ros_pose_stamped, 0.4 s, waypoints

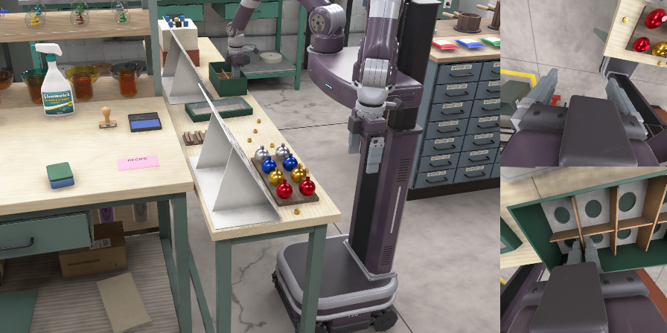R 293 -589 52, 0 -1 -100, 0 -100 1, 12. L 239 498 226, 0 0 -100, 0 -100 0, 94. Base. Camera 834 1522 841, -24 -84 -49, -96 27 2
right_pose: {position: {x: 0.2929, y: -0.5891, z: 0.0523}, orientation: {x: 1.000, y: -0.001, z: -0.002, w: 0.003}}
right_gripper: {position: 0.0123}
left_pose: {position: {x: 0.2390, y: 0.4979, z: 0.2258}, orientation: {x: 1.000, y: 0.000, z: -0.001, w: 0.000}}
left_gripper: {position: 0.0940}
base: {forward: 0.0000, left: 0.0000, turn_left: 0.000}

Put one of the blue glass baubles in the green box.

right_pose: {position: {x: 0.2949, y: -0.5738, z: 0.1189}, orientation: {x: 1.000, y: -0.001, z: -0.002, w: 0.004}}
right_gripper: {position: 0.0303}
left_pose: {position: {x: 0.2388, y: 0.4982, z: 0.2257}, orientation: {x: 1.000, y: 0.000, z: -0.001, w: 0.001}}
base: {forward: 0.0000, left: 0.0002, turn_left: 0.000}
